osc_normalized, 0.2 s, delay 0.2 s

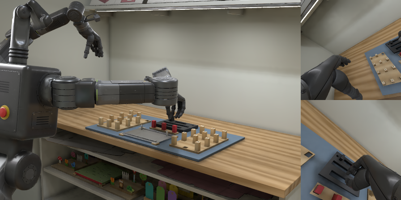R 639 -344 75, 0 0 -100, 98 -21 0, 13, tips 15 29 124, 21 52 126, 4 62 125, -12 61 121, -28 53 109. L 514 17 345, 0 0 -100, -100 0 0, 96, tips 15 12 123, 21 -106 124, 4 -106 125, -13 -107 122, -28 -104 102. Base. Camera -835 -1013 466, 87 46 -19, 47 -88 2

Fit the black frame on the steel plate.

[0.000, 0.000, 0.000, 0.000, 0.000, 0.000, 1.00, 0.000, 0.013, 0.000, 0.000, 0.000, 0.000, 0.000, -0.020, 0.000, 0.000, -0.016, 0.000, 0.000, 0.000, 0.000, 0.000, 0.000, 0.000, 0.000, 0.000, 0.000, -1.00, 0.000, 0.000, 0.000, 0.000, 0.000, 0.000, 0.000, 0.000, 0.000, 0.000, 0.000, 0.000, 0.000, 0.000, 0.000, 0.000, 0.000, 0.000]
